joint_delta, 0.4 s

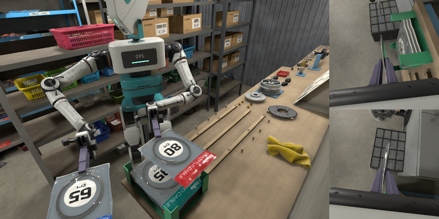R joints 75 52 -113 88 -47 -50 49, 703 -309 125, 100 7 1, 1 0 -100, 10. L joints 43 13 -77 94 136 71 -2, 612 -15 134, 100 -7 0, 0 0 -100, 10. Torso joints 394. Base. Camera 1199 -107 610, -85 19 -50, 25 97 -7

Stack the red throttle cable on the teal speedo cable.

R500500500501498498501490 L520391486321474458562490 B500500500
